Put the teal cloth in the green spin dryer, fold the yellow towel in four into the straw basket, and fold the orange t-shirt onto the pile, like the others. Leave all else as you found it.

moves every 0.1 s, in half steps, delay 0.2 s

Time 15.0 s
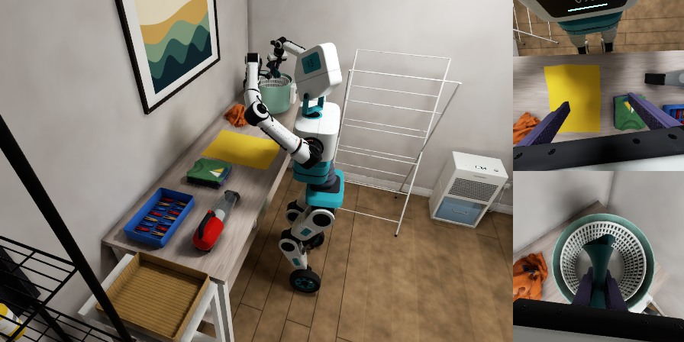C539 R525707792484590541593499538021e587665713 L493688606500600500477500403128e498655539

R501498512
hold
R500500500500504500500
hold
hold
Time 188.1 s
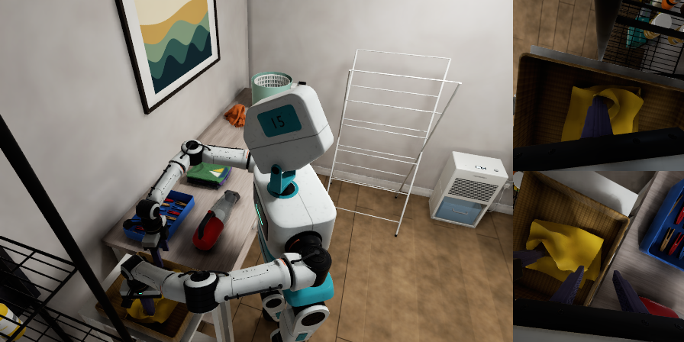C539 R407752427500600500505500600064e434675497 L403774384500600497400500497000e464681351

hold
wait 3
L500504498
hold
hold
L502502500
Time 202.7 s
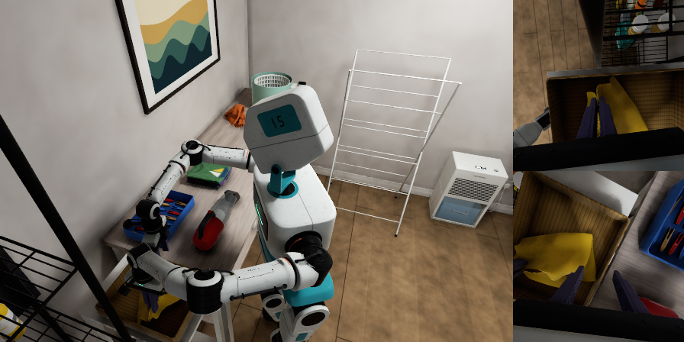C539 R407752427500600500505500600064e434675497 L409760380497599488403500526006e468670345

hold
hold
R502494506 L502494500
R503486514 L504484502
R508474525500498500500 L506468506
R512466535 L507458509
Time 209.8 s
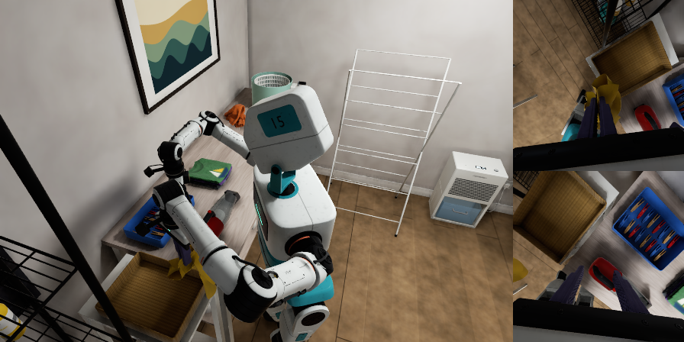C539 R427711454500600500478500597064e447658525 L447693382500600500425500567006e496641328

B493500524
B490500534
B486499543
R500498498 L502498498 B484499551
B482499558
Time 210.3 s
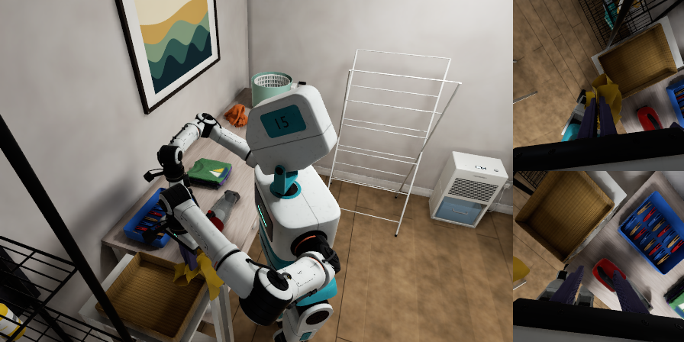C539 R429711446500600500470500595064e442658517 L455693375501600500420500560006e512641325

B480499565
B478499570
R502500500 L502500500 B477498574
B476498578
B476498580
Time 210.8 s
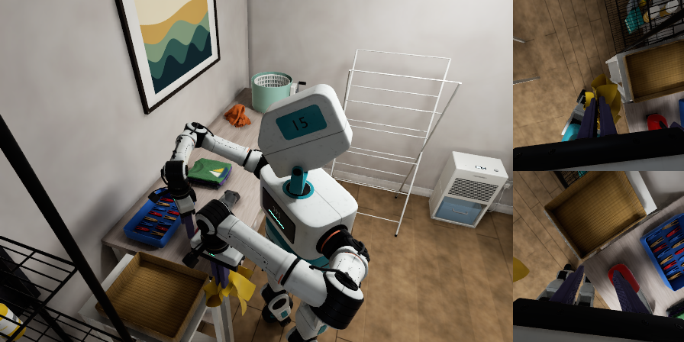C539 R440711423500600500448500585064e436658494 L482692361500600500408500539006e551641326

B476498580
B476498580
B476499578
B477499575
B478498570
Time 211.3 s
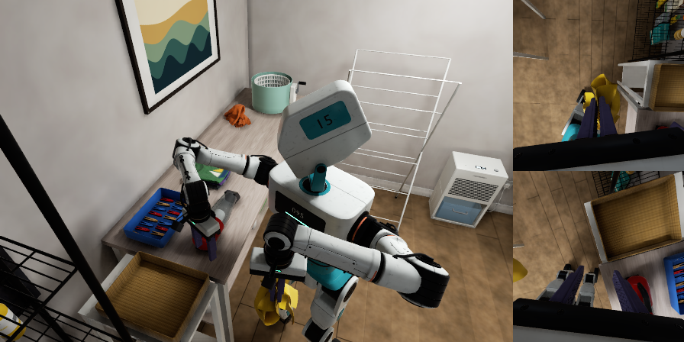C539 R461711400500600500425500566064e435658466 L520693353500600500401500510006e596641341

B480498564
B483499558
B485500551
B487500543
B490500533
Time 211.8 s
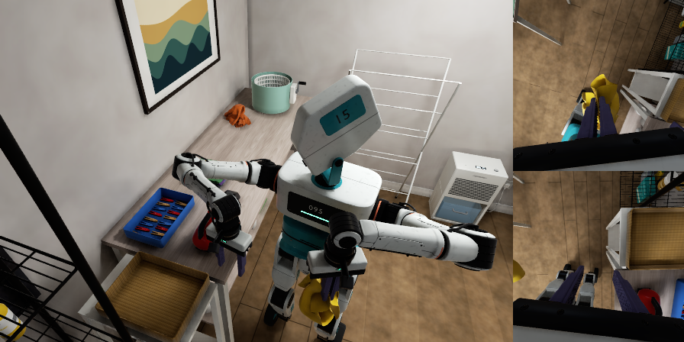C539 R483711386500600500411500545064e441658445 L551692355500600500401500485006e626641361

R498500502 B493500524
L496500500 B495500514
R498500500 L496500500
R498500502 B495500500
B489500500
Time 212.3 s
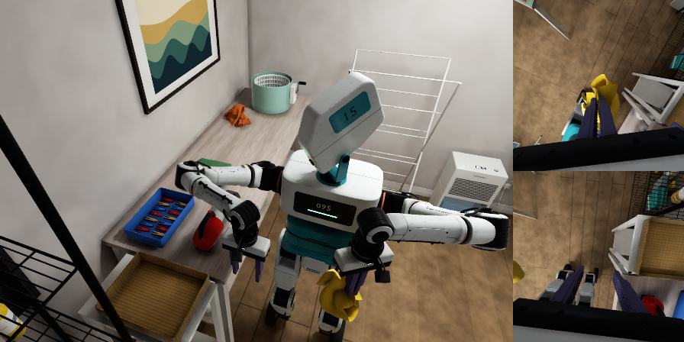C539 R492711383499600500407500536064e444658439 L563693358500600500403500476006e635641369

B481500500
R502498502500500500500 B474500500
B467500500
B461500500
B455500500
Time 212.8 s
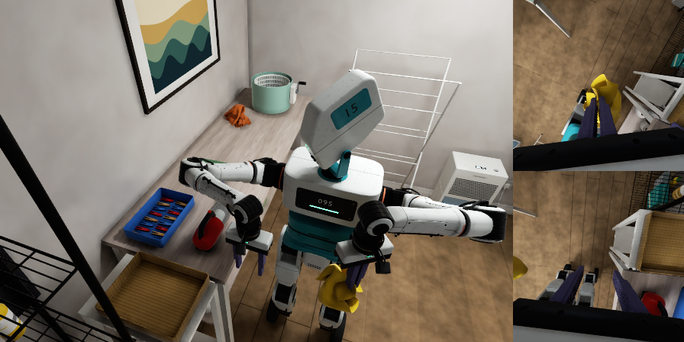C539 R495711391500600500407500536064e448658449 L566693367500600500403500476006e639641379

B450500500
B445500500
B441500500
B437500500
B434500499
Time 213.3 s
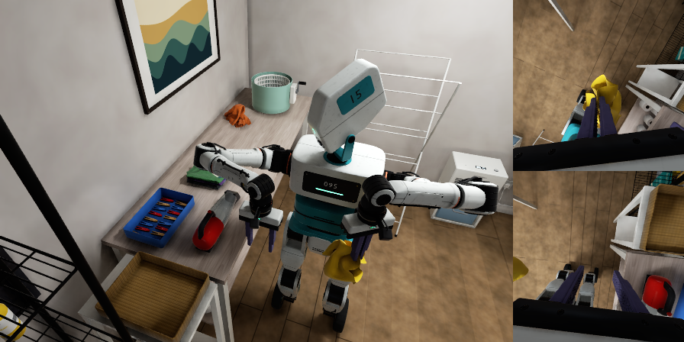C539 R506711419500600500407500536064e458658476 L577693395500600500403500476006e649641406

B431500499
B429500500
B428500500
B428500500
B429500500
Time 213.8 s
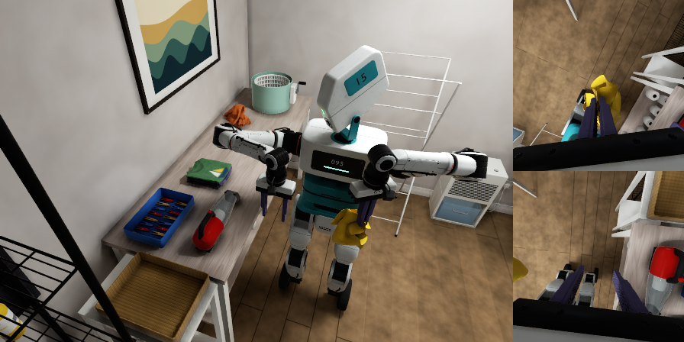C539 R518711451500600500407500536064e472658511 L589693427500600500403500476006e663641441

R500500500 B430500500
B431500499
B434500499
B437500500
B441500500
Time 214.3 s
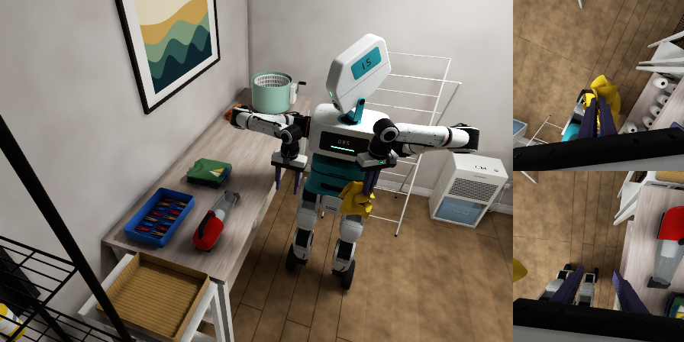C539 R532711487500600500407500537064e485658547 L603692463500600500403500476006e676641476

B445500500
B450500500
B455500500
B462500499
B468500499
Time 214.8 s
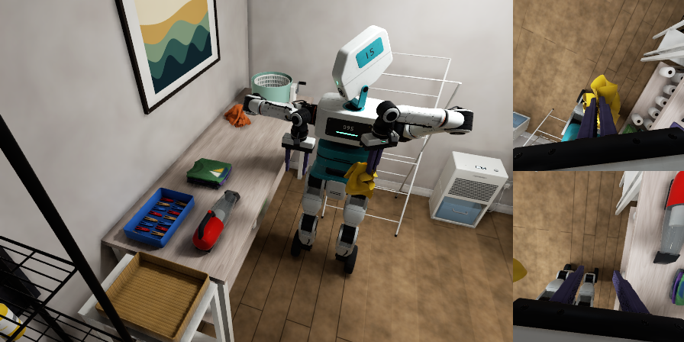C539 R543711516500600500407500537064e496658574 L614692491500600500403500476006e687641503

B475500500
B481500500
B488500500
hold
B500500496
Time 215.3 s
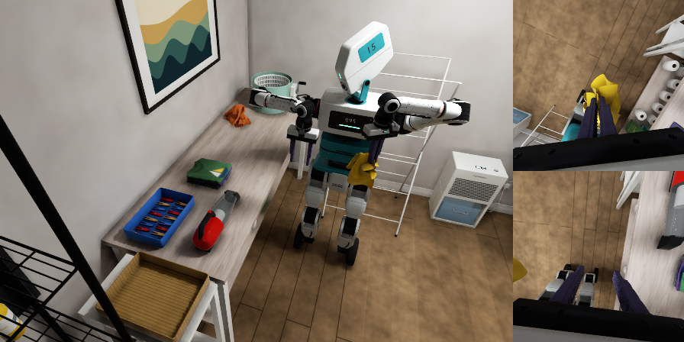C539 R548711530500600500407500537064e501658586 L619692505500600500403500476006e691641515

B501500488
B500500480
R500500504 B499500472
B499500463
L498500500 B500500456
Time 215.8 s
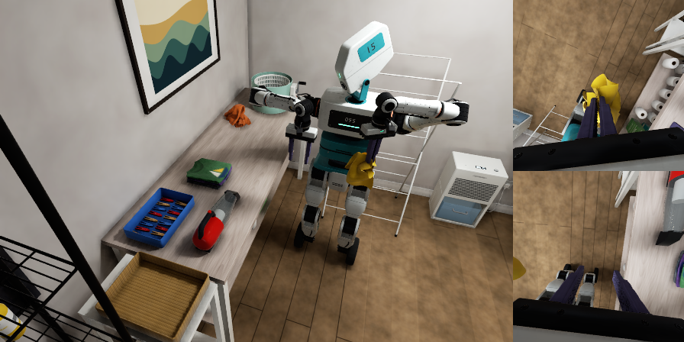C539 R544711534500600500409500542064e499658593 L613692505500600500402500482006e686641512

R498500500 B500500449
L498500500 B500500443
B500500437
R500500502 B500500432
B500500427
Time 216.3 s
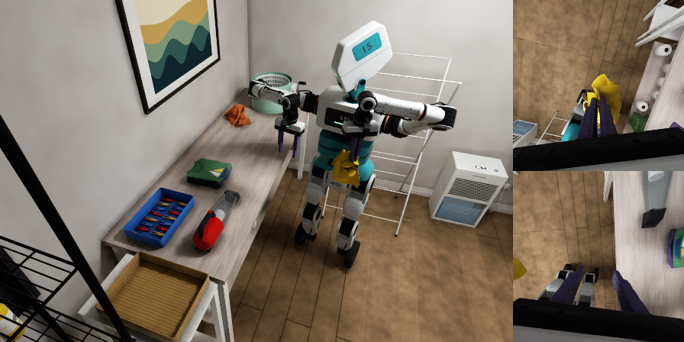C539 R532711550500600500418500557064e498658619 L595693509500600500400500499006e665641501

B500500423
B500500421
L500500502500502502500 B500500419
B500500418
B500500418
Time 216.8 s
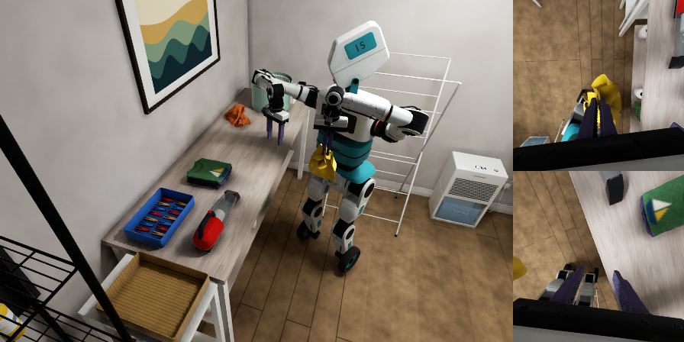C539 R517711582500600500440500580064e506658655 L564693524500600500405500531006e632641494

B500500419
B500500421
B500500423
B500500426
B500500430
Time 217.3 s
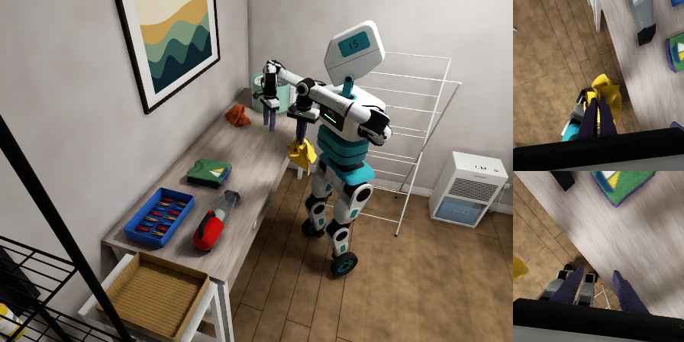C539 R514711613500600500464500593064e526658689 L543693544500600500417500556006e597641498

B500500435
B500500441
B500500447
L500500498 B500500454
B500500462
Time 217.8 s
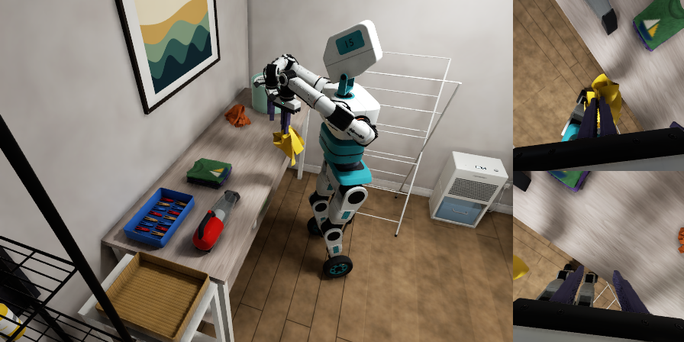C539 R518711640500600500489500599064e547658710 L529693566500600500434500575006e571641508

B500500469
R500500498 L500500498500498500500 B500500477
B500500486
R498500498 B500500493
B505500491
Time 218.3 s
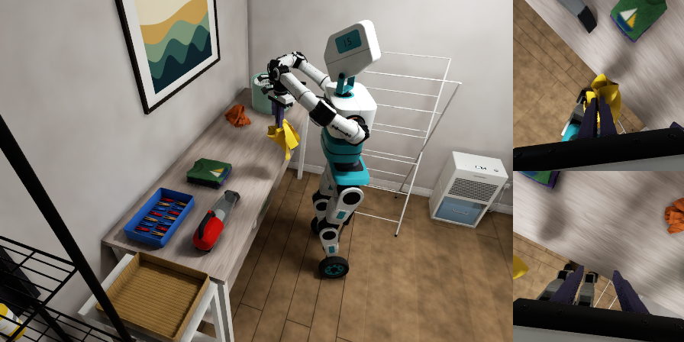C539 R523711653500600500501500600064e558658718 L525693578500600500443500582006e560641514

B514500478
B524499460
R496502504 B532498446
B537498437
R502500502 L500500504 B539498434
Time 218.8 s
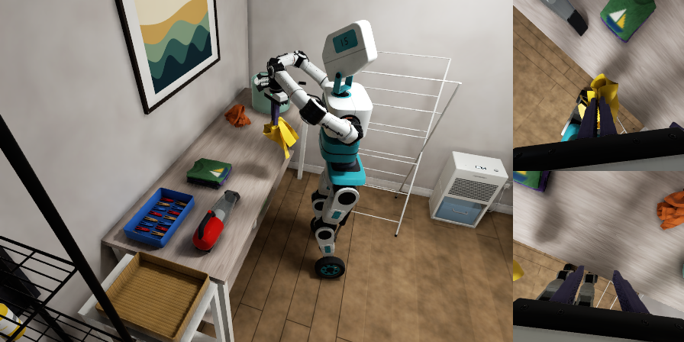C539 R520711662500600500510500600064e561658725 L515693587500600500450500587006e541641522

B538498437
B533498445
R500500500 B525499457
L502498496 B516499472
hold
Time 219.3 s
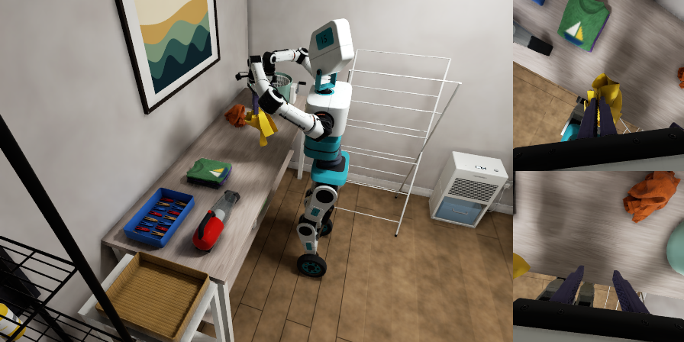C539 R515712689500600500533500594064e569658738 L492693618500600500473500596006e505641545

R500498496 L502498494
hold
hold
hold
hold
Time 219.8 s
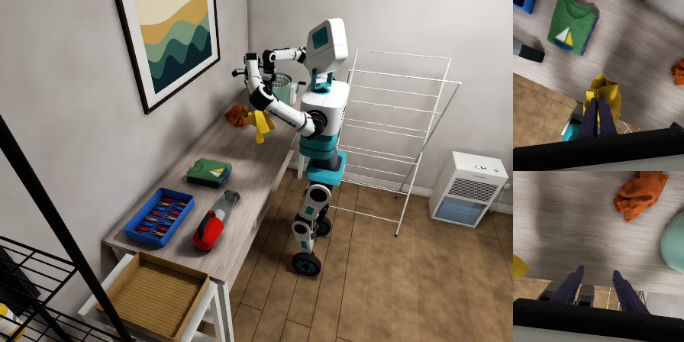C539 R515711691500600500535500594064e570658739 L491692619500600500474500597006e503641547

hold
hold
hold
hold
hold
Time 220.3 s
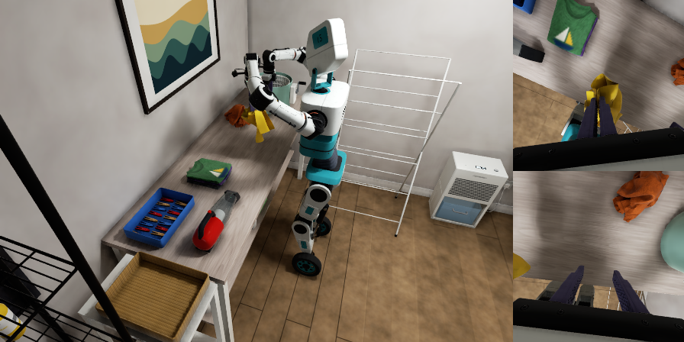C539 R515711691500600500535500594064e570658739 L491693620500600500475500597006e503641547

hold
hold
hold
hold
hold
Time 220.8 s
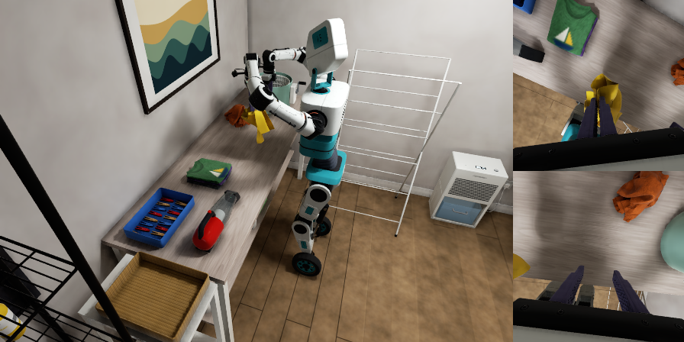C539 R515711691500600500535500594064e570658739 L491693620500600500475500597006e503641547

hold
hold
hold
hold
hold
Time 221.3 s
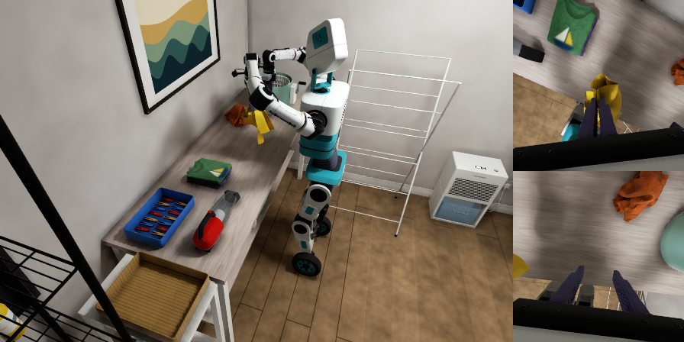C539 R515711691500600500535500594064e570658739 L491693620500600500475500597006e503641547

hold
hold
hold
hold
hold
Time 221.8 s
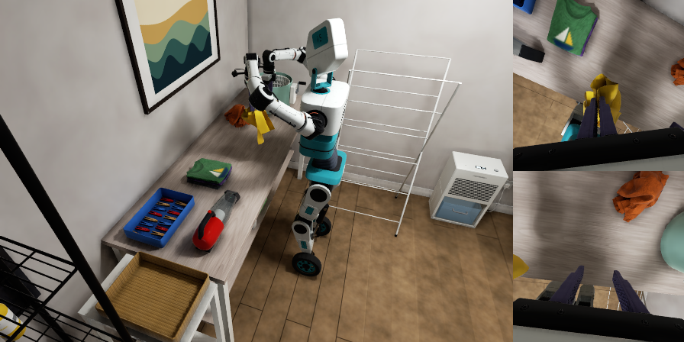C539 R515711691500600500535500594064e570658739 L491693620500600500475500597006e503641547

hold
hold
hold
hold
hold
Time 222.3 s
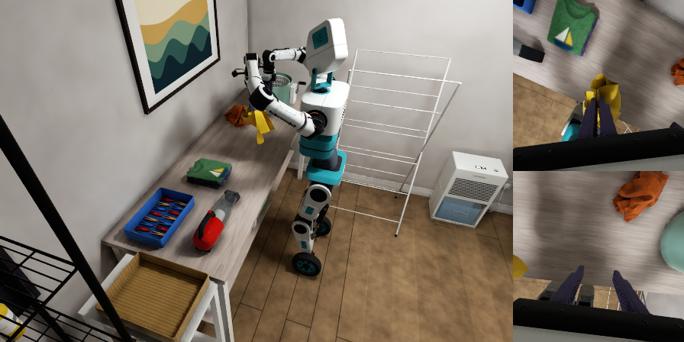C539 R515711691500600500535500594064e570658739 L491693620500600500475500597006e503641547

hold
hold
hold
hold
hold
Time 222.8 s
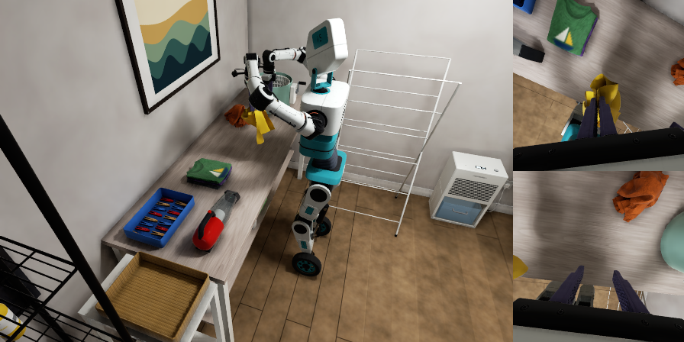C539 R515711691500600500535500594064e570658739 L491693620500600500475500597006e503641547

hold
hold
hold
hold
hold
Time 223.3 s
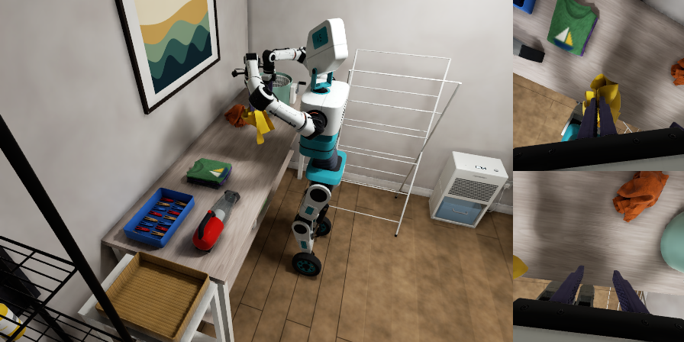C539 R515711691500600500535500594064e570658739 L491693620500600500475500597006e503641547

hold
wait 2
R500502500
R500510500e500510500 L500510500e500510500
R500526500e500526500 L500526500e500526500
R500540500e500540500 L500542500e500540500
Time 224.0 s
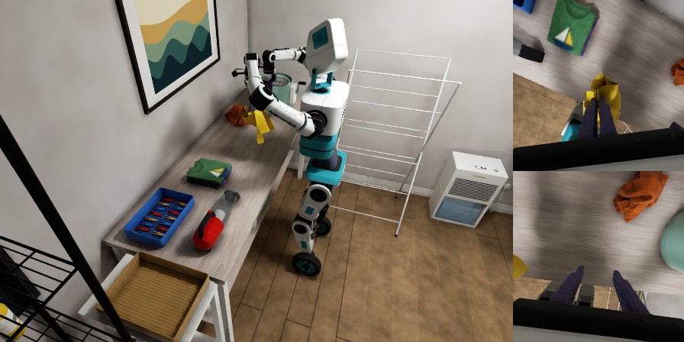C539 R515712691500600500535500594064e570659739 L491693620500600500475500597006e503642547

R500550500e500546502 L500550500e498546498
R500550500e500546502 L500550500e498544498
R500546500e500542500 L500544500e498542500
R500538500e500538500 L500538500e500540500
R500524500e500534498 L500526500e504534502
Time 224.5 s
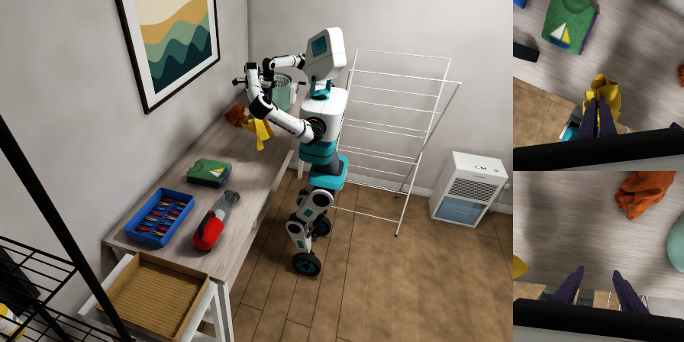C539 R515725691500600500535500594064e570671740 L491706620500600500474500597006e502653547

Le504518502
hold
R500500500
hold
hold
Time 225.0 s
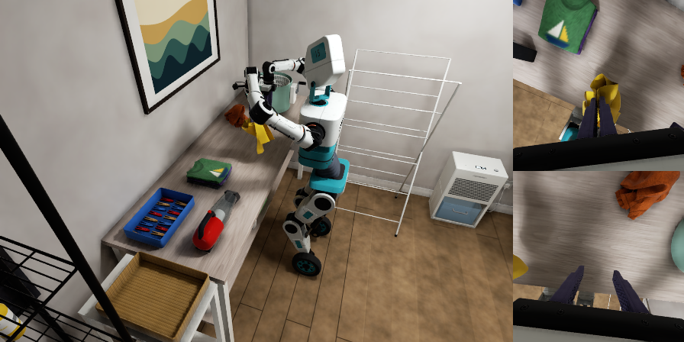C539 R515728691500600500535500594064e570675739 L491709620500600500475500597006e503657547

R500502502 L497502508
R502502504 L497504518
R501502510 L492510532500502498500
R499502514 L489514543
R499504516 L486514551500502498500
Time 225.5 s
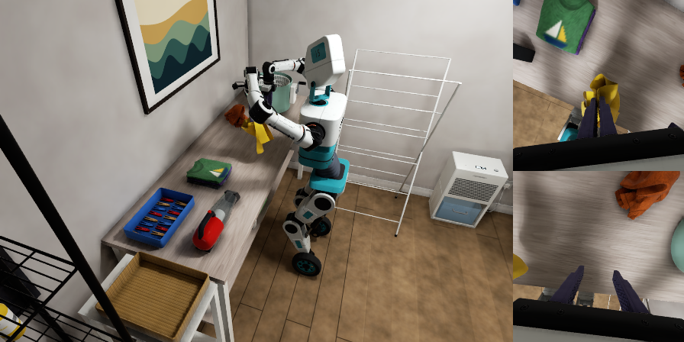C539 R515728692500600500535500594064e571676740 L490710623501600500475500597006e502658551

R501504516 L484514555
R501504516 L484516555502502498500
R499502516 L486516555502502498500
R499502516 L484514555
R499504516 L484514555502502500500
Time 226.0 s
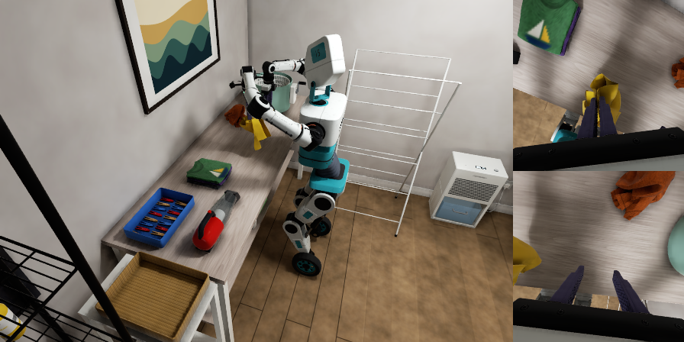C539 R515729696500600500535500594064e573677741 L486714638503600500477500597006e499660565

R499504516 L486516555502502498500
R499502516 L486516555500502498500
R501502516 L484516553500502500500
R501504516 L487518547502502500500
R499506516 L488526529502502500500
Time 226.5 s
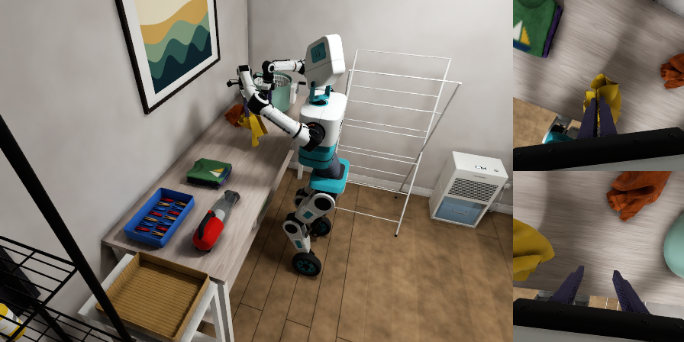C539 R515730701500600500535500594064e574678743 L482719654505600500479501598006e499663581

R499506516 L491536511
R499506516 L494544494500500504500
R501508516 L495550482500500506500
R501508514 L496552474500500506500
R499508514500500500503 L498552472500500504500
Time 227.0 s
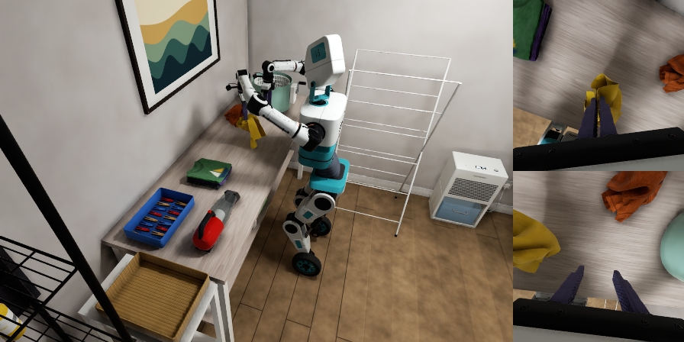C539 R515732705500600500535500594064e576680744 L480729655502600500479500598006e497667582

R495510510 L498550470
R494510504500500500496 L498548468500500502500
R492510497 L501546464
R492512495500500500492 L501546464
R492512495 L501546464e492510467
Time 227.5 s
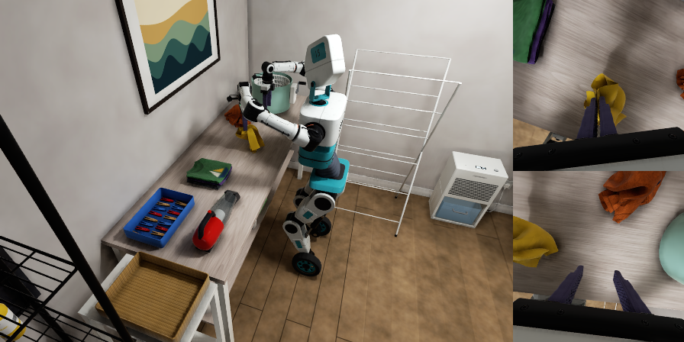C539 R513734707500600500535500594067e576682745 L480743646499600500479500598006e493671572

R492512495500500500497 L501546464
R492510493 L501544464
R492510493e494496496 L501546464
R492512495 L499546464
R492512495500498500496 L501548464
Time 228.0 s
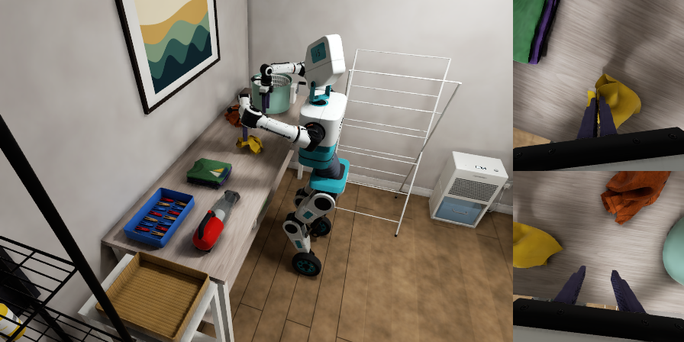C539 R511737705500600500535500594056e574682744 L480755637499600500479500598006e491675563

R492512495 L501546464
R492510495 L501546464
R494510496 L501544464
R494510496 L500540468
R494508498 L500530476
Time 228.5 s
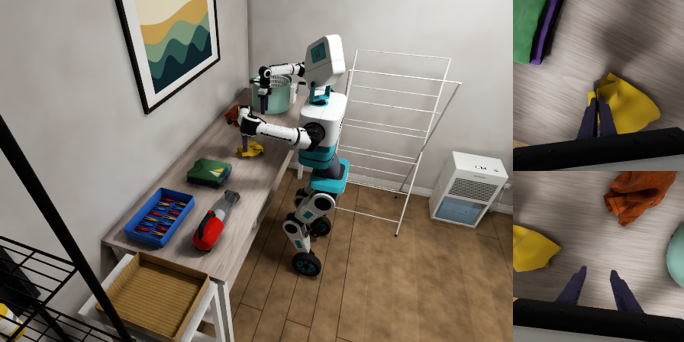C539 R509741704500600500534500594052e572683743 L480769626500600500479500598006e490680555

R496504498500500500503 L501520484
L499510492
hold
R500500500500500500497
hold
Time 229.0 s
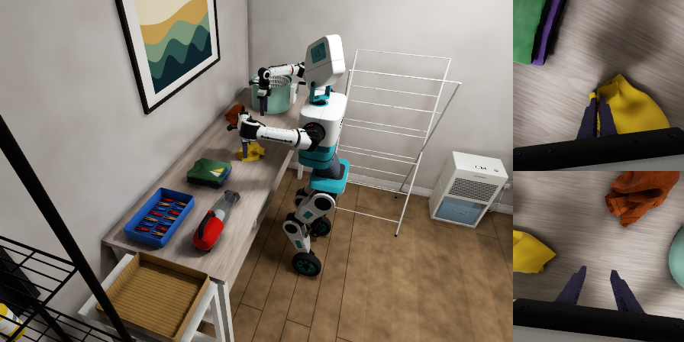C539 R509741704500600500534500594055e572683743 L479773623500600500479500598006e489683552

hold
hold
R500500500500500500505
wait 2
L500486498500500500539
L498470494500500500540
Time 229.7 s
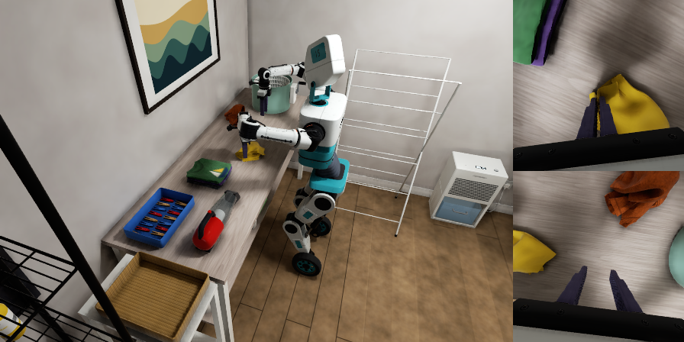C539 R509741704500600500534500594050e572683743 L480772623500600500479500598006e489683552

R500500500 L497460490
L499458488500500500540
L499454488500500500540e511474487
L497454488500500500519
L497454488
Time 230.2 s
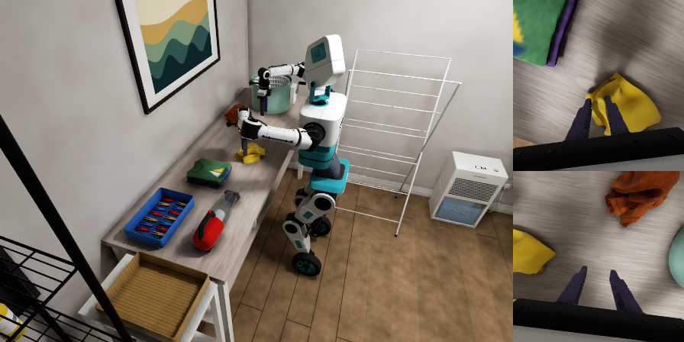C539 R508741704500600500534500594050e572683743 L479762621499600501479499598046e492678548

L497456488498500498503
L497456488
L497454488500500500500
L497458488
L499466490
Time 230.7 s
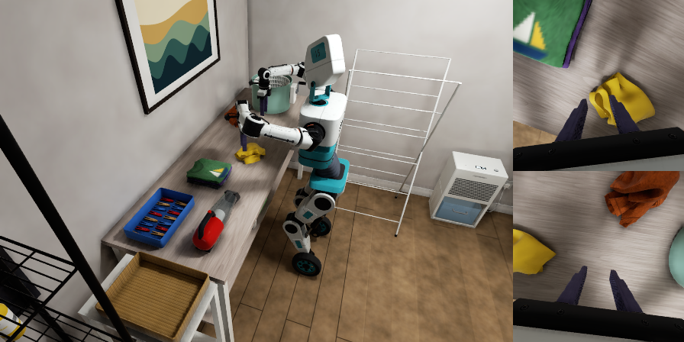C539 R508742704500600500534500594050e572683743 L478750617500600500479500598049e494673544

L498482496500500500504
hold
L500500500500500500497
hold
hold
hold
